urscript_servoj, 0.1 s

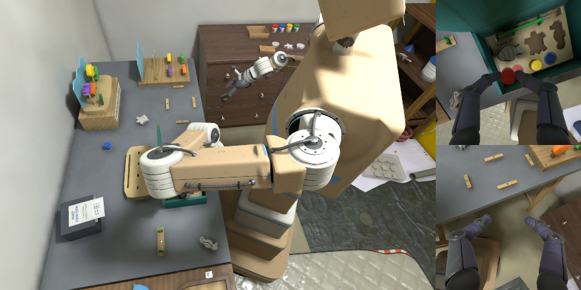R joints -18 34 -5 126 -29 -57 144, 362 -312 126, 64 5 -77, 8 -100 0, 60, tips 0 -39 146, 0 38 147. L joints 78 24 -115 119 -72 -39 -74, 312 205 102, 26 4 -96, 20 -98 1, 22, tips 0 19 146, 0 -19 146. Torso joints 630. Base. Camera 123 594 926, 16 -58 -80, -94 -35 7
servoj([-0.3120, 0.5908, -0.0896, 2.1955, -0.5029, -1.0033, 2.5131]) # right
rq_move(134) # right
set_thumb([0.000, -0.039, 0.146]) # right
set_index([0.000, 0.038, 0.147]) # right
servoj([1.3615, 0.4160, -2.0081, 2.0690, -1.2561, -0.6798, -1.2925]) # left
rq_move(211) # left
set_thumb([0.000, 0.019, 0.146]) # left
set_index([0.000, -0.019, 0.146]) # left
set_torso([0.630])
set_base([0.000, 0.000, 0.0000])

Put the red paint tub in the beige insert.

servoj([-0.3125, 0.5914, -0.0891, 2.1953, -0.5033, -1.0016, 2.5137]) # right
rq_move(133) # right
servoj([1.3339, 0.3344, -2.0083, 2.0144, -1.2730, -0.6891, -1.2609]) # left
rq_move(241) # left
set_thumb([0.000, 0.008, 0.142]) # left
set_index([0.000, -0.004, 0.140]) # left
